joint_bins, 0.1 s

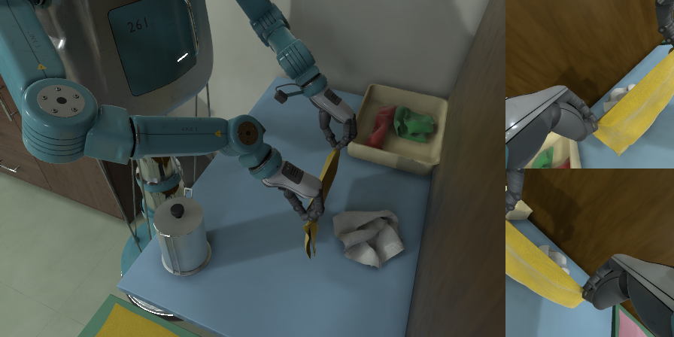R joints 71 22 -100 82 28 -44 72, 553 -39 970, 11 8 -99, 94 31 13, 0, tips 14 45 122, 18 56 124, 5 49 122. L joints 23 28 -40 107 0 -75 57, 494 185 970, 15 -3 -99, -97 -19 -14, 0, tips 14 -44 122, 19 -55 124, 4 -54 123. Torso joints 456. Base. Camera 791 -495 1582, -45 55 -70, 77 63 0

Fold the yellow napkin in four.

127 124 128 122 128 129 127 0 128 128 128 128 128 128 128 128 128 129 128 129 124 129 131 127 0 128 128 128 128 128 128 128 128 128 128 128 128 128
